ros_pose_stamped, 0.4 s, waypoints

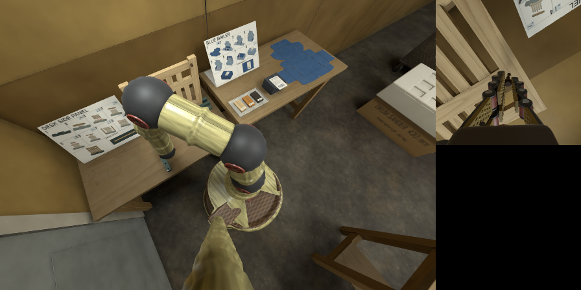R 646 159 297, 99 -11 1, 9 86 50, 11. Base. Camera 22 157 955, 30 -25 -92, -63 -77 0
pose: {position: {x: 0.6458, y: 0.1588, z: 0.2969}, orientation: {x: 0.220, y: 0.670, z: 0.145, w: 0.694}}
gripper: {position: 0.0113}
base: {forward: 0.0000, left: 0.0000, turn_left: 0.000}

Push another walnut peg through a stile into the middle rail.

pose: {position: {x: 0.6562, y: 0.1598, z: 0.2977}, orientation: {x: 0.220, y: 0.675, z: 0.143, w: 0.690}}
gripper: {position: 0.0004}
base: {forward: 0.0000, left: 0.0001, turn_left: 0.000}
